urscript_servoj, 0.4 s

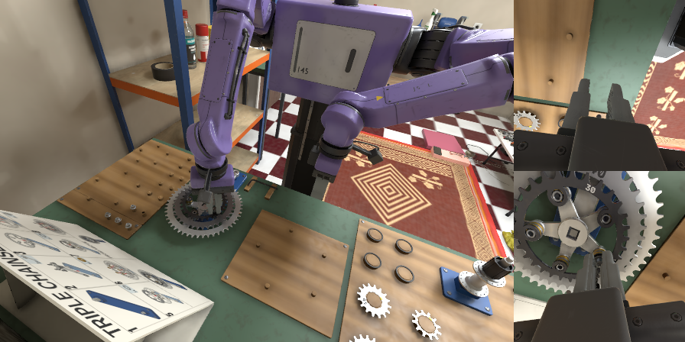R joints 126 -18 5 93 21 -37 161, 510 -141 68, 0 0 -100, -58 81 0, 9. L joints 113 35 54 125 -66 -71 13, 373 87 127, 0 0 -100, -100 -1 0, 24. Torso joints 817. Base. Camera 840 99 546, -70 -28 -65, -43 90 8
servoj([2.2021, -0.3101, 0.0795, 1.6242, 0.3615, -0.6473, 2.8154]) # right
rq_move(231) # right
servoj([1.9761, 0.6087, 0.9476, 2.1794, -1.1511, -1.2456, 0.2342]) # left
rq_move(190) # left
set_torso([0.817])
set_base([0.000, 0.000, 0.0000])

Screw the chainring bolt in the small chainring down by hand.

servoj([2.2021, -0.3069, 0.0825, 1.6258, 0.3549, -0.6448, 2.8186]) # right
rq_move(182) # right
servoj([1.9767, 0.6095, 0.9477, 2.1802, -1.1511, -1.2458, 0.2342]) # left
set_base([0.000, 0.000, 0.0003])
